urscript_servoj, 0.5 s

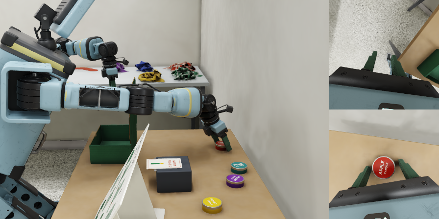R joints 113 11 -99 36 84 -54 24, 777 -184 18, 43 3 -90, 8 -100 0, 79. L joints 140 69 -103 124 96 -89 53, 430 320 162, 7 0 -100, -1 -100 0, 40. Torso joints 363. Base. Camera 95 -1448 582, 31 91 -28, 95 -33 -1
servoj([1.9685, 0.1996, -1.7285, 0.6257, 1.4585, -0.9430, 0.4214]) # right
rq_move(71) # right
servoj([2.4502, 1.2066, -1.7943, 2.1626, 1.6789, -1.5455, 0.9327]) # left
rq_move(162) # left
set_torso([0.363])
set_base([0.000, 0.000, 0.0000])

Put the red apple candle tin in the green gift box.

servoj([1.9694, 0.1967, -1.7288, 0.6226, 1.4556, -0.9472, 0.4202]) # right
rq_move(145) # right
